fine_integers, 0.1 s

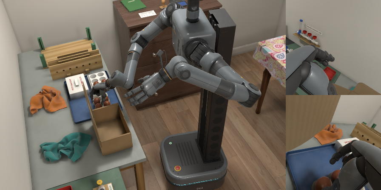R 612 6 98, 27 12 -95, 71 -69 11, 35, tips 17 11 124, 27 81 125, 6 44 75, -13 40 66. L 418 397 486, 68 -45 -57, -56 -83 -1, 96, tips 17 13 122, 29 -106 123, 6 -107 125, -18 -107 121. Base. Camera 497 1480 1456, -8 -73 -68, -98 16 -6
61183,610,9803,-28452,-12338,-4714,3457,1665,1122,12358,2662,8076,12536,560,4383,7472,-1308,3989,6623,41813,39697,48553,24623,-7562,12880,9600,1688,1263,12196,2906,-10595,12350,560,-10687,12460,-1799,-10703,12098,0,0,0

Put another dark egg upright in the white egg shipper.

61192,622,9590,-28452,-12339,-4712,3510,1676,1130,12360,2678,8092,12537,560,4416,7485,-1331,4004,6556,41782,39530,48612,24622,-7573,12885,9600,1688,1262,12197,2906,-10595,12350,560,-10687,12460,-1799,-10703,12098,-4,0,-1
